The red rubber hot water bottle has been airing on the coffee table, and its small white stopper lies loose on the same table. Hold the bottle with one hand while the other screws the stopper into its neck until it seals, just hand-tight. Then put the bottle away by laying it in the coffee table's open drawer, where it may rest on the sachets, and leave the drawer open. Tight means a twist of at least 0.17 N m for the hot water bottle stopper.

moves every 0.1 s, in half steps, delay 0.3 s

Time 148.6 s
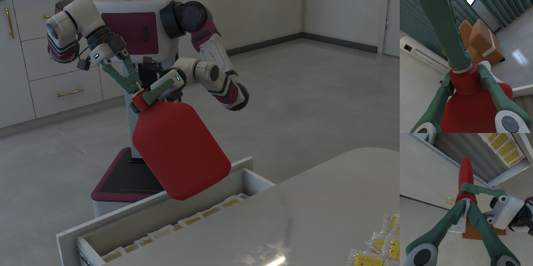C524 R460591537553582477555487582004e403577593 L462598531448510415433557547042e524627614

hold
R500498502500500500534
hold
hold
R500498500
hold
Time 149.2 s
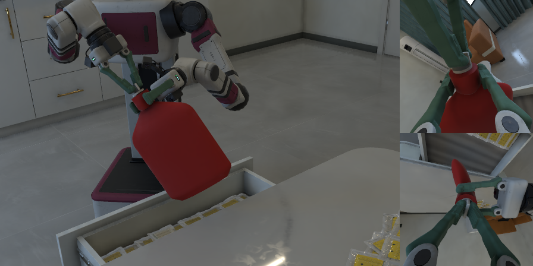C524 R460591537553582477570473566004e403577593 L462598531448510415433557547042e524627614

hold
hold
hold
R500500502487480505500
R500500502464446514500
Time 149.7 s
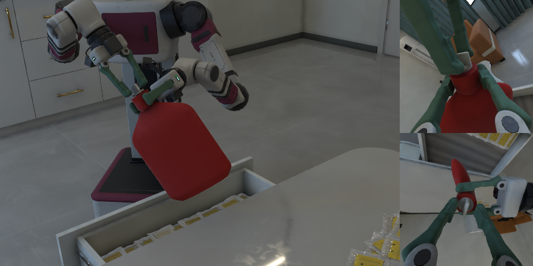C524 R460591537553582478570473566038e403577593 L462599531449510415433557547042e524627614

R500498502450422519500
R500498500446416522500
R500498500445414524500
R500500502445414524500
R500500502444416522500
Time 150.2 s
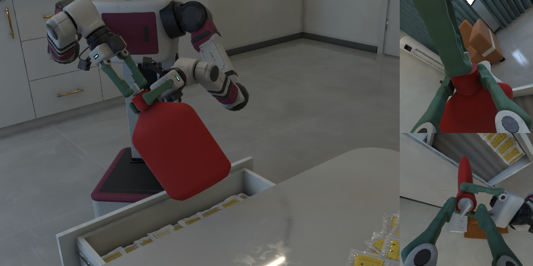C524 R460591537553582478544496590040e403577593 L462598531448510415433557547042e524627614

R500500500444416522500
R500498500445414524500
R500498502445414524500
R500498502446416522500
R498500500446416522500
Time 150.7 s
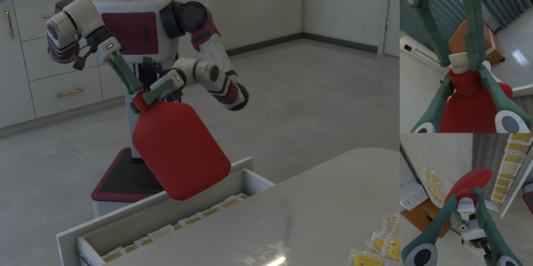C524 R460591537553582478463546581040e403577593 L462598531448510415433557547042e524627614

R500500500444414522500
R500498502444414522500
R500498502457434517500
R500500500480470508500
R500500500495492503500
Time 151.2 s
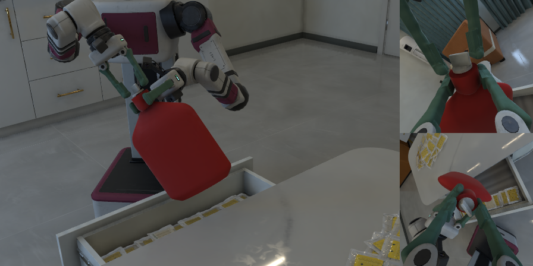C524 R460591537553582478416554498040e403576593 L462598531448510415433557547042e524627614

hold
hold
R500498502500502500460
hold
hold
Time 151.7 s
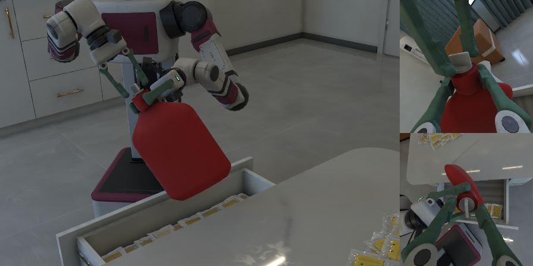C524 R460591537553582478418542462040e403576593 L462598531448510415433557547042e524627614

hold
hold
hold
hold
hold
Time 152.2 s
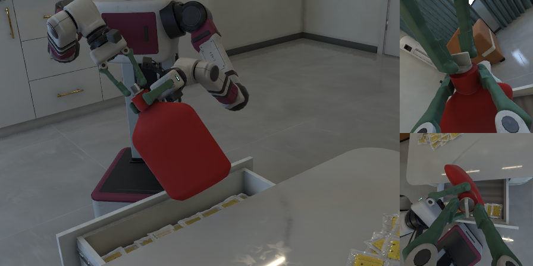C524 R460591537552582478417542463026e403576593 L462598531448510415433557547042e524627614

hold
hold
hold
hold
R500498502513520495500
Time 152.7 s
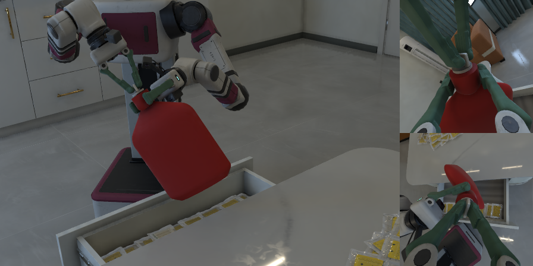C524 R460591537552582478417542463005e403577593 L462598531448510415433557547042e524627614

R500498502537556484500
R500498500551580477500
R500498500555588476500
R500498502557588476500
R500498502556588478500
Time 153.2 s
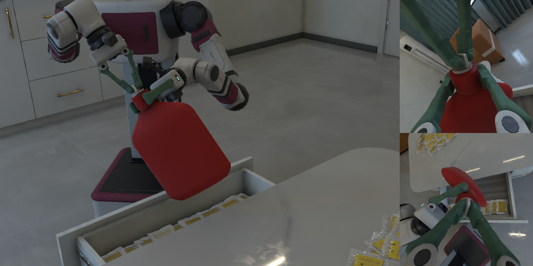C524 R460591537553582478415551486004e403577593 L462598531448510415433557548042e524627614

R500498502559588477500
R500500502557588476500
R498498501557588476500
R498498501559588477500
R498498501554582480500
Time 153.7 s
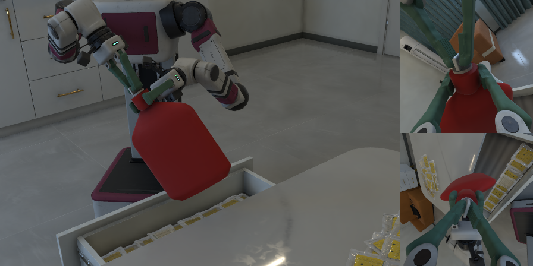C524 R460591537553582478456549575004e403577593 L462598531448510415433557548042e524627614

R500500502545570482500
R500500502536556486500
R500498502529542488500
R498498501523532491500
R498498501518526494500
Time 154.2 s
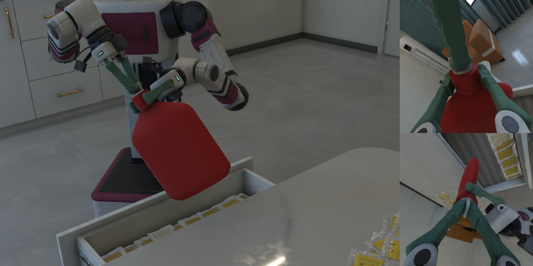C524 R460592536553582477533505594004e403577593 L462598531448510415433557548042e524627614

R498500501513518497500
hold
hold
R499498504502502500530
hold
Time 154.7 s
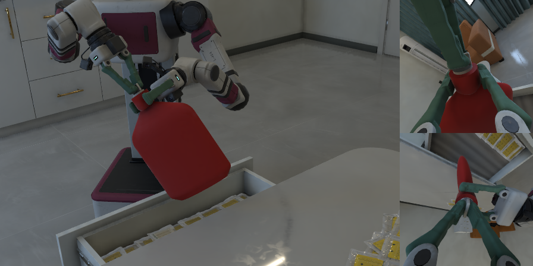C524 R460592536553582478558484580004e403576593 L462598531448511415433556548042e524627614

hold
hold
hold
hold
hold
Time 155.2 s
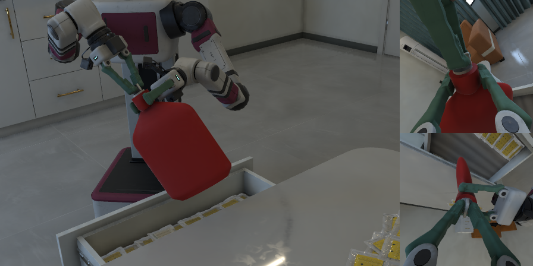C524 R460592537553582478559484579012e403577593 L462599531448510415433557548042e524627614

hold
hold
R496496501
R493490503
R491482504 L501502502502500500500
R486478507 L505506503506498501500
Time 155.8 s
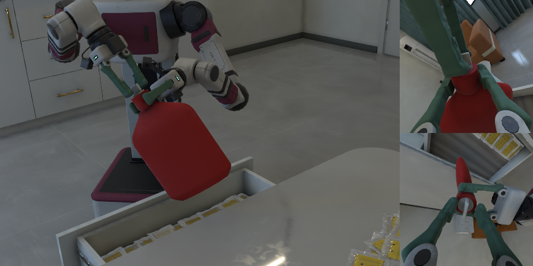C524 R460592537552582478559483579036e403576593 L462599531449510415433557547042e524627614

R484476509 L511512507511496505500
R484476507 L514518509514494509500
R490482506 L518526512520494513500
R493488504 L524532514525492516500
L525534514527488517500
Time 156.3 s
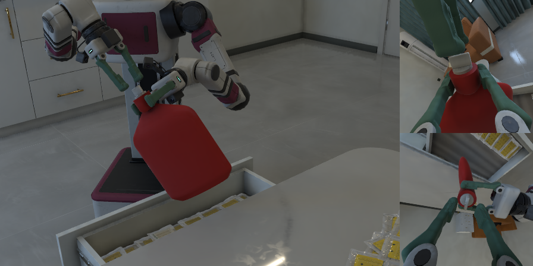C524 R457587538552582478559483579036e401575592 L463600532450513415430552549042e525627614

L525536516527486517500
L527536517527486518500
L527536517527486518500
L527534517527484517500
L525534516527484517500
